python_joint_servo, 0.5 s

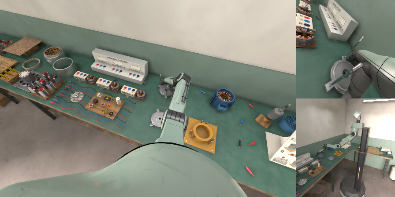R joints 0 41 45 27 -61 -47, 784 101 19, -4 2 -100, 76 65 -2, 115, tips 20 -27 139, 27 139 140, 5 140 141, -16 140 137. Torso joints 678. Base. Head 19 54. Camera 99 24 848, 55 19 -81, 33 -94 0
arm.servo_j([-0.004, 0.715, 0.788, 0.477, -1.071, -0.825])
arm.gripper.move(0.115)
arm.move_thumb(0.020, -0.027, 0.139)
arm.move_index(0.027, 0.139, 0.140)
arm.move_middle(0.005, 0.140, 0.141)
arm.move_ring(-0.016, 0.140, 0.137)
torso.move(0.678)
base.move(0.000, 0.000, 0.000)
head.move(0.336, 0.950)

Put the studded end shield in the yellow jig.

arm.servo_j([-0.004, 0.717, 0.767, 0.482, -1.049, -0.837])
arm.move_thumb(0.020, -0.022, 0.143)
arm.move_index(0.027, 0.134, 0.144)
arm.move_middle(0.005, 0.135, 0.145)
arm.move_ring(-0.016, 0.135, 0.141)
head.move(0.333, 0.950)
